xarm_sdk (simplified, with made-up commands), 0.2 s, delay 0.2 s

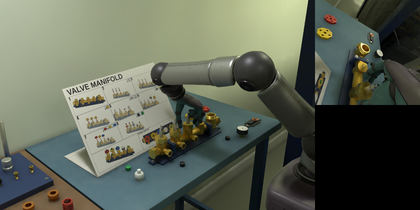R 501 87 88, 0 1 -100, -35 -94 -1, 47, tips 15 16 124, 24 77 125, 6 77 126, -10 41 58, -22 41 53. Base. Camera -217 966 632, 65 -65 -38, -71 -70 -1
arm.set_servo_cartesian([501.0, 87.3, 88.0, -179.4, 0.0, -20.6])
arm.set_gripper_position(414)
arm.move_thumb(15.5, 15.6, 124.2)
arm.move_index(23.9, 77.3, 125.2)
arm.move_middle(6.4, 77.5, 125.8)
arm.move_ring(-10.2, 41.5, 58.5)
arm.move_little(-22.2, 40.6, 53.3)
base.move(0.0, 0.0, 0.0)

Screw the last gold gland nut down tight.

arm.set_servo_cartesian([501.2, 87.2, 88.5, -179.9, -0.2, 35.7])
arm.set_gripper_position(419)
arm.move_thumb(15.6, 14.7, 124.2)
arm.move_index(23.9, 77.7, 125.2)
arm.move_middle(6.4, 78.3, 125.8)
arm.move_ring(-10.2, 40.9, 63.5)
arm.move_little(-21.8, 40.1, 57.2)
base.move(0.0, 0.1, 0.0)
